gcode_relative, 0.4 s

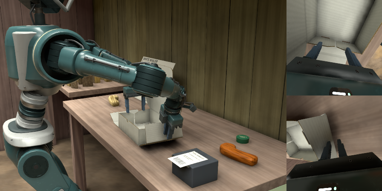R 455 -226 74, 7 34 -94, -7 -94 -35, 21. L 485 126 85, 2 0 -100, -100 9 -2, 76. Base. Camera -193 -1217 543, 46 85 -25, 88 -48 -1

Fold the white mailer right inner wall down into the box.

T1 G91 G1 X5.0 Y30.0 Z25.1 A-0.4 B-6.0 C0.1 S42.2
T2 G91 G1 X0.0 Y0.0 Z0.0 A0.0 B0.0 C0.0 S76.5
